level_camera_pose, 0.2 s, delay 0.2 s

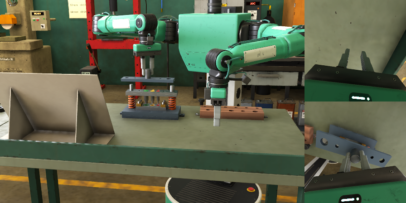R -24 272 1448, 0 100 -1, -94 0 -33, 24. L 215 380 1105, 0 100 0, -18 0 -98, 32. Base. Camera 474, 0 27 96, 100 2 0
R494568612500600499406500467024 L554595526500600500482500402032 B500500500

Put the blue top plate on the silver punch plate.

R498568619500600499406500466000
